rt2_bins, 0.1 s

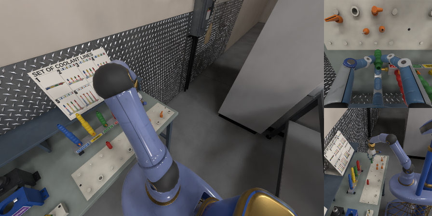R 459 -211 134, 1 0 -100, 50 87 1, 16, tips 0 -15 145, 14 8 145, -15 8 145. Base. Camera -10 89 729, 43 -52 -74, -77 -64 0

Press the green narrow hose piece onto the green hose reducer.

0 138 142 140 128 128 128 232 128 128 128 128 128 128 128 128 128 128 128 128
